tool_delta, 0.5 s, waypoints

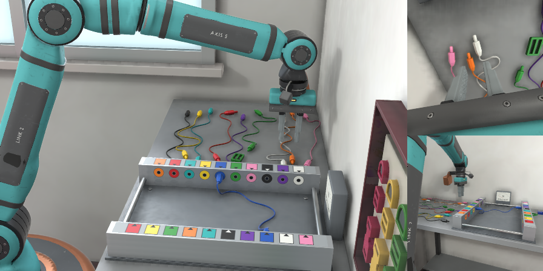R 219 573 1262, 0 100 -1, -99 0 12, 27. Camera 651, 0 41 91, 100 0 0

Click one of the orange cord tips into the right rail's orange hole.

R479486511500499498500
